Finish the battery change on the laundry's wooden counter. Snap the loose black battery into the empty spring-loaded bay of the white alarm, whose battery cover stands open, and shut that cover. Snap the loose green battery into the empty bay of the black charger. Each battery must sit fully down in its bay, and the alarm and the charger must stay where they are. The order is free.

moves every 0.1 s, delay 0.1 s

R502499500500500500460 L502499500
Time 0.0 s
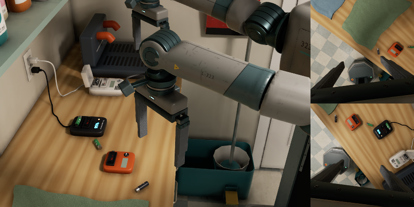C535 R490646529500600500436500577128e509608606 L498654418500600500435500576128e575596381

R501502496500500500460 L506499498
R501506489500500500460 L512499496
R500515476500500500460 L524499491
R500525461500499500460 L537499486
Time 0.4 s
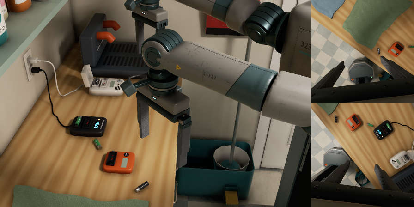C535 R490650525501600500436500577048e508606605 L503654417500600500436500576128e577596378

R499534449500499500471e476473467 L548499481
R499539441e471470456 L553499479
R498542437 L547499481
R498543436499499501500 L537499486
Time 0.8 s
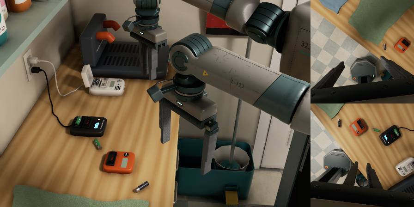C535 R489661508501600501435500576029e499596592 L517654411499600500436500576128e588596365

R497543436 L523499493
R497544436e469484431 L512499497
R497544436e471491427
R498544435498499500500e474497425
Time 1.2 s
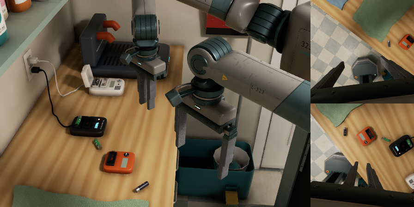C535 R488676487500600501435499576029e489589569 L522654409500600500436500576128e592596361

R498543435e476512427
R498543435e479521429
R498543438499499501500e482527433
R498542443e487525436 L502499501
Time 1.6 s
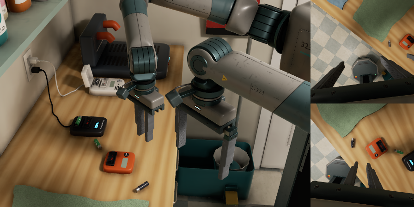C535 R487691466501600501434500575029e482594545 L522654409500600500435500576128e592596361

R499540452499499501500e491525445
R499538462e495521454
R500531474e497519467
R500523483
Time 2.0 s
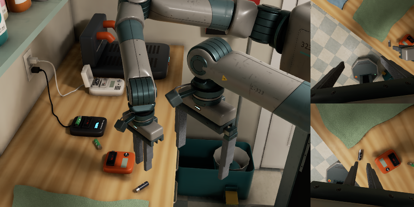C535 R486704452500600501433500574029e480601528 L522654409500600500436500576128e592596361

R501513490
R501506495
hold
hold
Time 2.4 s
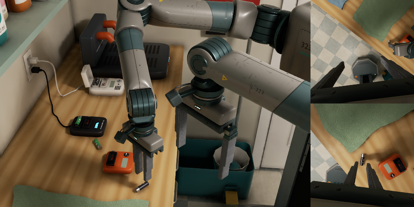C535 R486708449500600500433500574029e479603525 L522654409500600500436500576128e592596361

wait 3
R502498500 L503499500
L503498500
R502497500
R502498501
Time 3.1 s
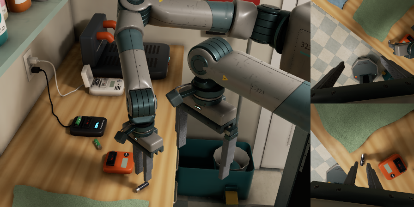C535 R486708449500600500433500574029e479603525 L523653409500600500435500576128e592596361

hold
L502499500
hold
R502501500
R502507499
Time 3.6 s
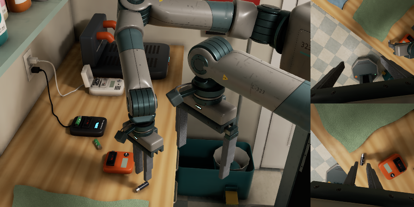C535 R486708449500600500433500574029e479603526 L523653409500600500436500576128e592596361

R502515499
R501522499
R501525499
R501522500
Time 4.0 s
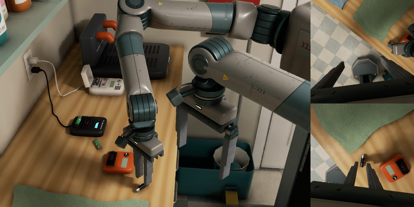C535 R486714449500600500433500575029e479607524 L523653409500600500435500576128e592596361

R501516500
R502508500
hold
hold
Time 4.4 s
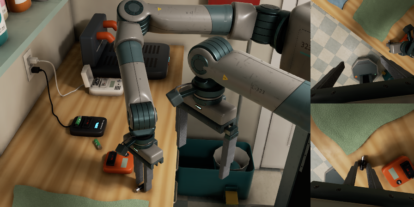C535 R486718449500600500433500574029e479610523 L523653409500600500436500576128e592596361

hold
R501499500500499500471
hold
hold
hold
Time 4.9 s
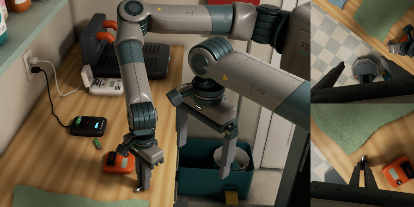C535 R486718449500600500433500574013e479610523 L523653409500600500436500576128e592596361

R501497500500501500500
R501491500500503500500
R500482502499506500500
R499469507498511500500e501482514
R497460516498516500500
